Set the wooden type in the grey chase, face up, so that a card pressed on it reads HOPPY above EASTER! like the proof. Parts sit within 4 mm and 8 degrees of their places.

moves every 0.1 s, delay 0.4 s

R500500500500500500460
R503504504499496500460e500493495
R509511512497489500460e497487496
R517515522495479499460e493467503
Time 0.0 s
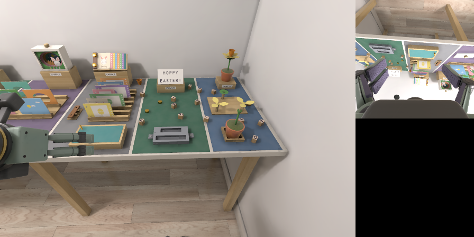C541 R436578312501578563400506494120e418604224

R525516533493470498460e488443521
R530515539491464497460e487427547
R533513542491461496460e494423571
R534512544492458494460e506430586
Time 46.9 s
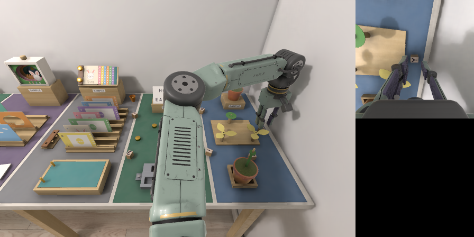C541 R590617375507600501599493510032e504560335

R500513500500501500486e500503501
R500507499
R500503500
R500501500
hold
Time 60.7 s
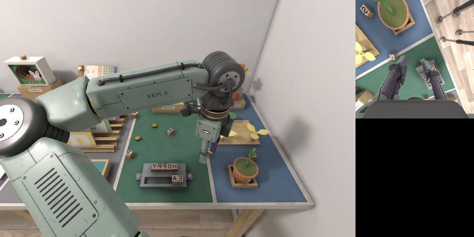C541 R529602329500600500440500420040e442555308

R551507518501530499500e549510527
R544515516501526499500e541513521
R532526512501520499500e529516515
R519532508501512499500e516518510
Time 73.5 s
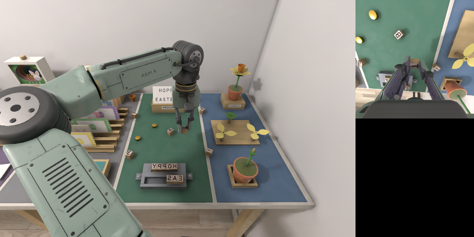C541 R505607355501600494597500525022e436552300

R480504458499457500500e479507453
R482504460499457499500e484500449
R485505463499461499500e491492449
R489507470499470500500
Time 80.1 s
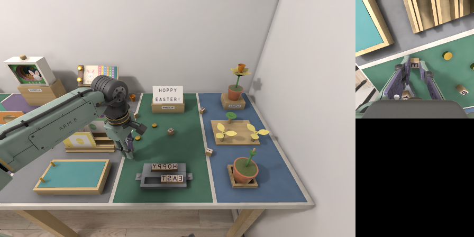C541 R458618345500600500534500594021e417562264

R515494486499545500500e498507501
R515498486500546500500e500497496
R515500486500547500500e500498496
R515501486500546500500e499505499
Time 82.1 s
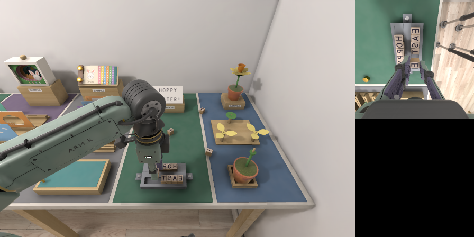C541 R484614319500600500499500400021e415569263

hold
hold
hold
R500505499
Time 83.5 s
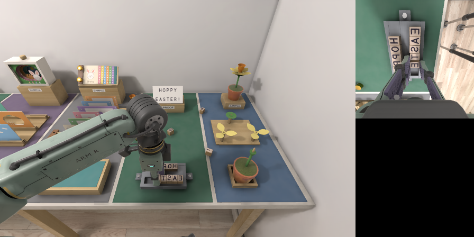C541 R485622319500600500499500400021e414574264

hold
R500500500500500500510
R500500500500500500506
hold
hold
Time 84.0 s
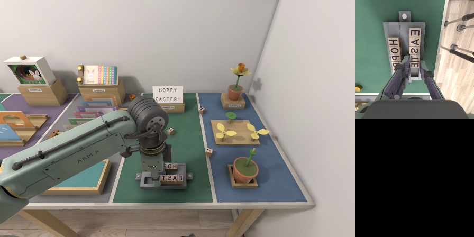C541 R485622319500600500499500400021e415574264

R500493501
R501481502500499500500e501487501
R504476508500493500512e504480508
R510479519500485500500e508477520
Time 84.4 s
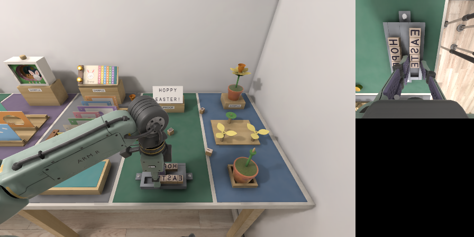C541 R485622319500600500499500400028e415574264

R516486532500475500500e513475532
R522491543500465500500e519472541
R525495550500459500500e525472545
R527497554500456500500e530475547
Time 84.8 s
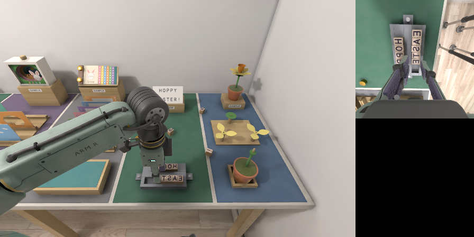C541 R487615322500600500507500400030e417567269

R528498557501454500500e532484548
R528500556501454500500e531499548
R528501556501454500500
R528502556501455500500
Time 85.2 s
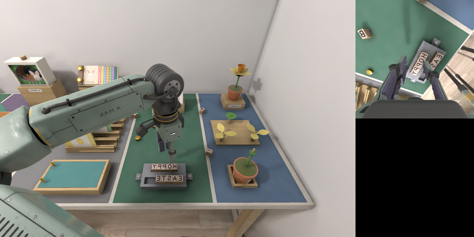C541 R497611341500600499557499418040e428555288

R529502557502454501500e541504542
R527503555501455501500e541511539
R527504556501455500500e545509536
R528505556501455500500e550505532
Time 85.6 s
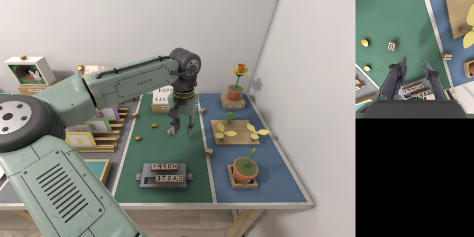C541 R509611365500600499597499474040e444554309

R526505551502458500500e550504527
R523505546502462501500
R516508535501472501500
R510512523501482500500
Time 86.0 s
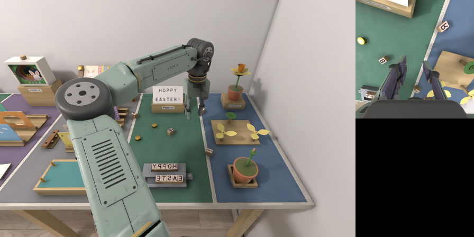C541 R522612389500600499592500540040e464557325

R504512512502490500500
R501509504501496500500
hold
R500502501
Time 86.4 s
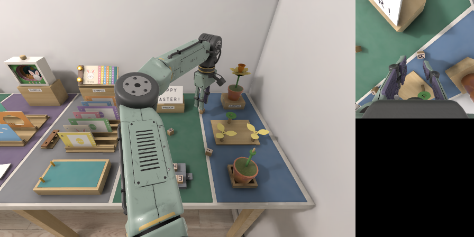C541 R531614407500600499561501579040e482561333

hold
hold
hold
R500509499500502500500
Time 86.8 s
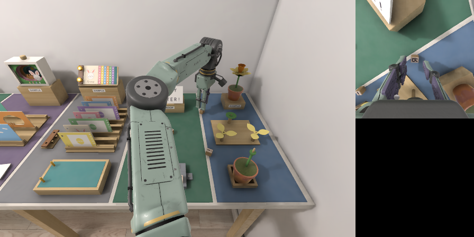C541 R532617409500600500556500583040e483562333

R500517499500503500500
R500517500500502500500
R500512500500501500478
R500507500
hold
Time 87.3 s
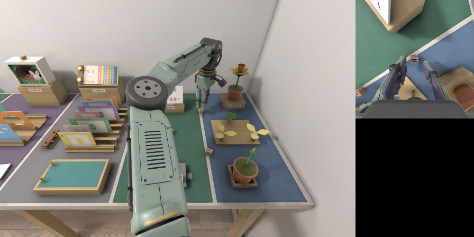C541 R532620409500600500558500582040e482564334

R500501500
hold
hold
hold
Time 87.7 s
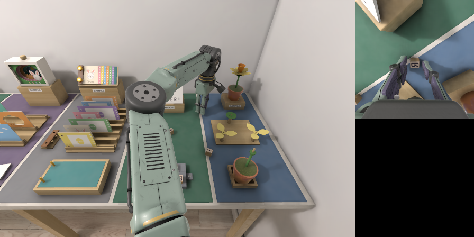C541 R532624409500600500559500581031e481566334

R500500500500500500495
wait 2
R500484500e502488497
R499468498500501500500
R495459491500506500500
R490464483500513500500
R484475472500523500500
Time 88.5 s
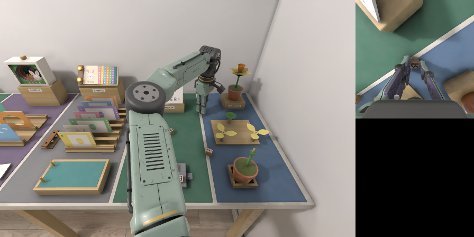C541 R532624409500600500559500581022e482564333

R477486460499533500500e456486478
R471494451499540500500e448490472
R469498445499544500500e445497468
R467502442498546500500e446503465
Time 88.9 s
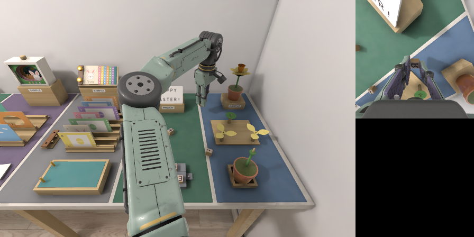C541 R529608403500600501570499571021e474556329

R467503442498546500500e450507463
R467504442498546500500e454511461
R468504443498546500500e458515460
R468504442499547500500e460519457
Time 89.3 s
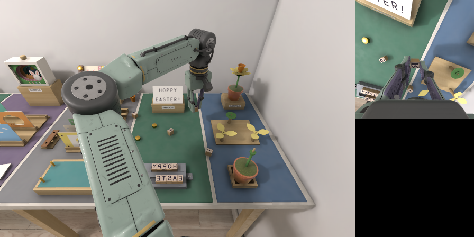C541 R516606382500600502598500519021e450554315

R467504442499547500500e463521454
R468505444499546501500e468511448
R468506444498546501500e472509444
R470506447498543500500e478505442
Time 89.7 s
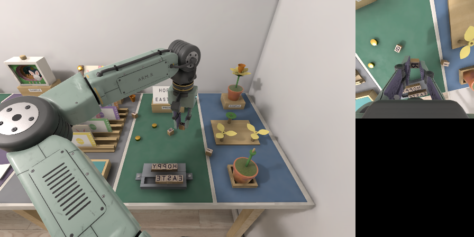C541 R502607357500600501588500452021e431560296

R474506453498538500500e482507445
R480508464499529500500e488513458
R487510477499519500500e493508470
R493510488499510500500e498499482
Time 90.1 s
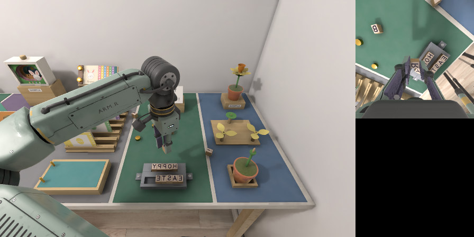C541 R488609333500600501538501407021e418564272

R498507496e500493491
R500506500e501496498
R500505501e500500500
R500504500
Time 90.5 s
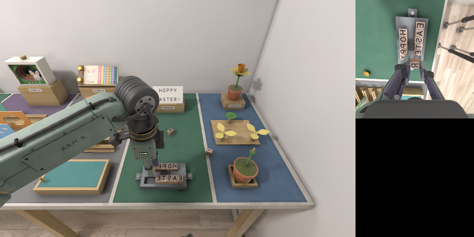C541 R480613319500600500500500400021e415567258

R500502500
hold
hold
R501506500
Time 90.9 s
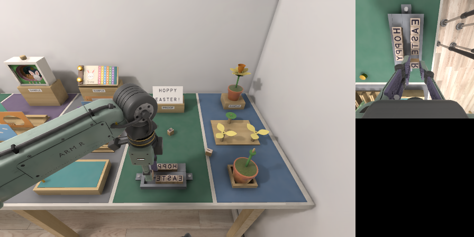C541 R480615319500600500499500400021e415566257

R501511499
R501512499
R501510500
R502509500
R502507500
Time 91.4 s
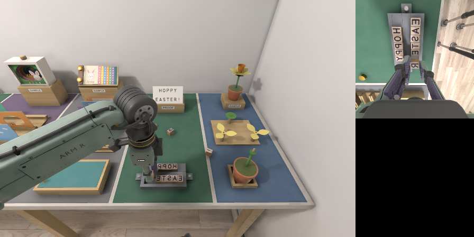C541 R480618319500600500500500400021e414568258

R502505500
R502503500
R502502500
hold
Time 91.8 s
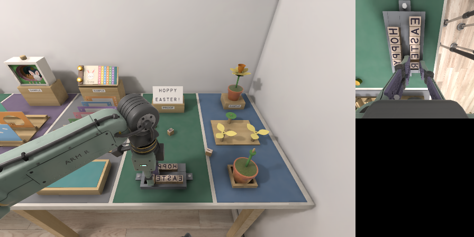C541 R481622319500600500500500400021e414570258

hold
R500501500500500500510
R500501500500500500506
hold
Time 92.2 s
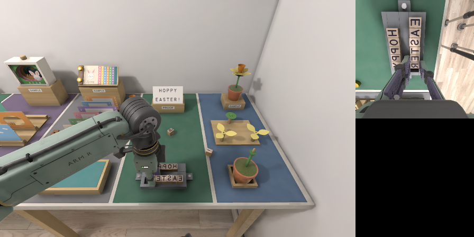C541 R481623319500600500500500400021e414570259

hold
R501498500
R501486500e502490500
R502474501500499500512e503484501
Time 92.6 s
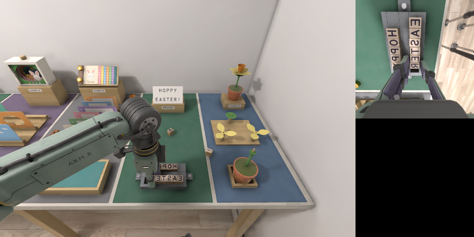C541 R481623319500600500500500400028e414570259

R509471506500494500500e506479511
R519475512500488500500e509475522
R532482519500480500500e516469536
R542489524500473500500e522470547
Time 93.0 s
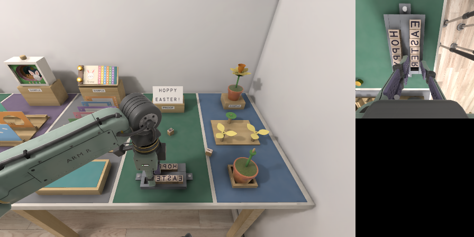C541 R482617319500600500500500400028e415566259

R548496528500470500500e525483557
R551501530500468499500e529497563
R552505531500467499500e533500561
R551507530500467500500e535507558
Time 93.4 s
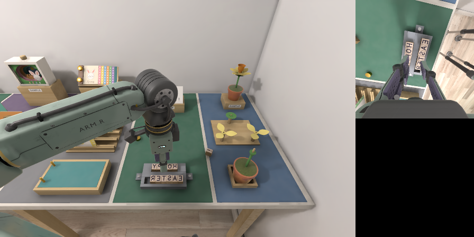C541 R495609327499600500529500404032e422554274

R546509527501471500500e534507548
R539511523501475499500e531501535
R527514516501482499500e522499521
R514515509501490500500
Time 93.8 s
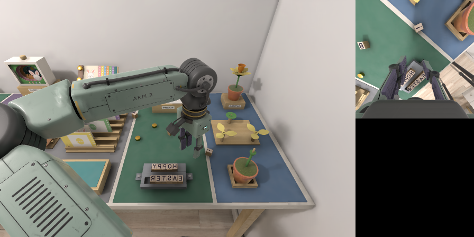C541 R517610339499600499570500429040e436553301

R506512504
R501507501
hold
hold
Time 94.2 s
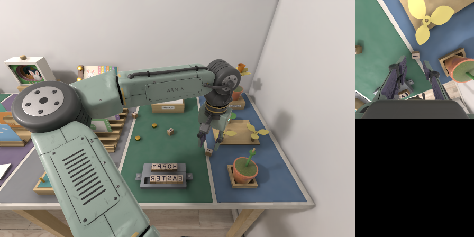C541 R530615347499600500587500450040e447553312

hold
R500509499500498499500
R499517499500496500500
R499517500
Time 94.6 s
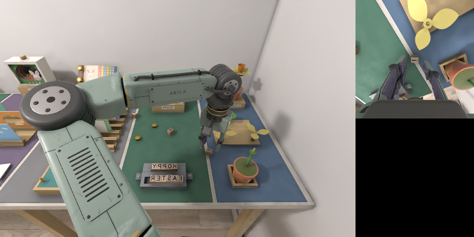C541 R530617347500600500587500451040e447554312

R500513500500499500478
R500507500
R500503500
hold
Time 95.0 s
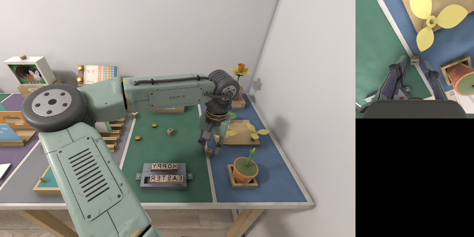C541 R530623347500600500589500454040e446557313

hold
hold
hold
R500500500500500500495
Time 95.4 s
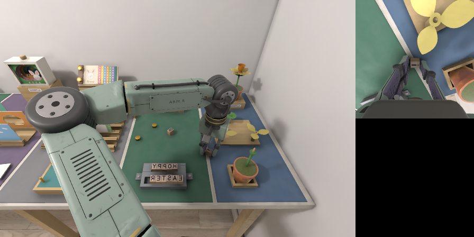C541 R530625347500600500589500454022e446558313

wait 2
R500484500e500490496
R498468499500501500500e500484493
R492461495500505500500e494485488
R484462492500510500500e488489483
R471474485499517500500e477499476
R459486479499523500500e468510469
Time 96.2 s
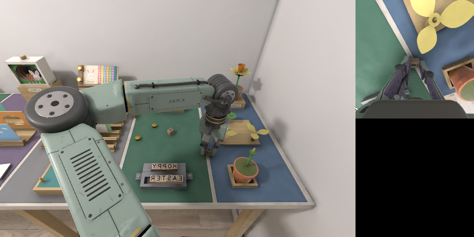C541 R530620347500600500589500454021e446554311

R450496474499529500500e461521461
R445502471500532501500e460529455
R442505470500534501500e462527446
R441507470499534501500e468514436
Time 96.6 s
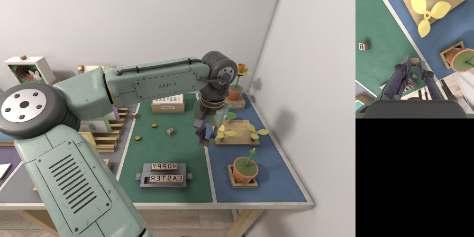C541 R520606342500600500578500438021e436554301

R445508471499532501500e476506433
R450510473499530501500e482504434
R463512481499522500500e491502450
R475513487500515500500e496506467
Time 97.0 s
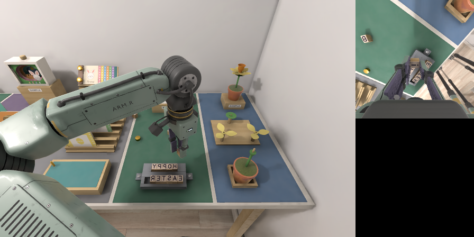C541 R497607330501600501541501409021e420564278

R487511494500508501500
R495508498
R500507500
R501506500
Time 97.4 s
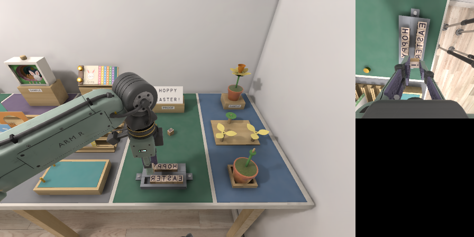C541 R478611320501600500504500400021e415566255

R500504500
hold
hold
R500500500
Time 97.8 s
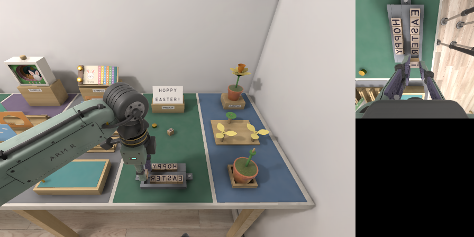C541 R476615319500600500499500400021e414568254

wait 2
R501505500
R502509499
R503509500
R503507500
R502507500
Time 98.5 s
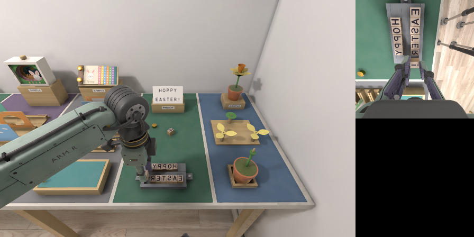C541 R475616319500600500499500400021e414569254

R501507500
R500507500
R500507500
R500504500
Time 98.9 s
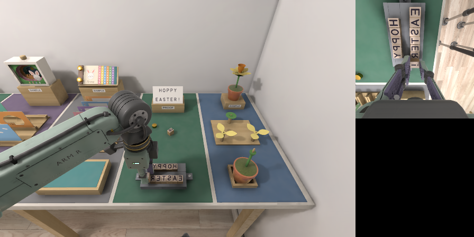C541 R477620319500600500499500400021e414571255

hold
hold
R500500500500500500510
R500500500500500500506
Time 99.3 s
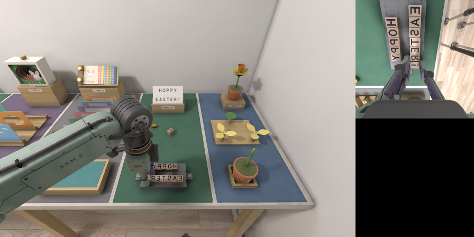C541 R477623319500600500499500400021e414572255

hold
hold
R500493500e501493499
R500481500e502487499
